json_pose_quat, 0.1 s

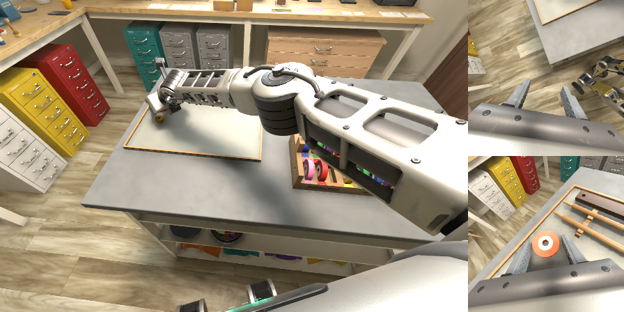R 690 85 22, 65 35 -67, 47 -88 0, 60. L 335 327 217, 31 -15 -94, -79 -59 -17, 61. Base. Head -14 52. Camera 113 -18 428, 60 -15 -79, -24 -97 0
{"right": {"position": [0.690, 0.085, 0.022], "rotation": [0.098, -0.886, -0.223, -0.394], "gripper": 0.060}, "left": {"position": [0.335, 0.327, 0.217], "rotation": [0.007, -0.873, 0.455, -0.174], "gripper": 0.061}, "base": [0.000, 0.000, 0.000], "head": [-0.245, 0.906]}

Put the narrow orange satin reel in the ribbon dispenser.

{"right": {"gripper": 0.047}}
